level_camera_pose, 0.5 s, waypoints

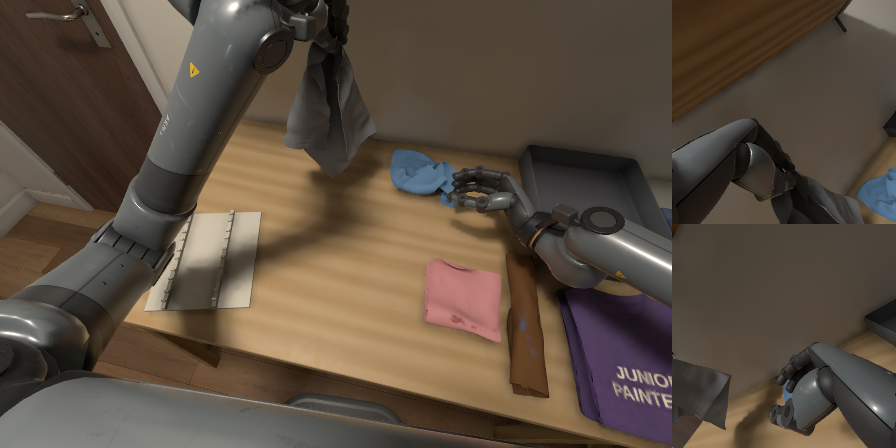R 234 442 393, -88 27 38, 40 -1 92, 28, tips 17 25 123, 26 69 124, 6 69 124, -15 70 121. L -1 209 476, 28 87 41, -46 49 -73, 0, tips 17 -35 124, 24 -51 125, 6 -49 124, -13 -48 121. Base. Head 8 55. Camera 579, 0 82 57, 100 0 0
R559611348412527538540499592028t500500500i500500500m500500500r500500500 L500552369528587541454549427000t500500500i500500500m500500500r500500500 B500500500 E500500

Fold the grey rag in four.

Lt501485495i499510497m500502499
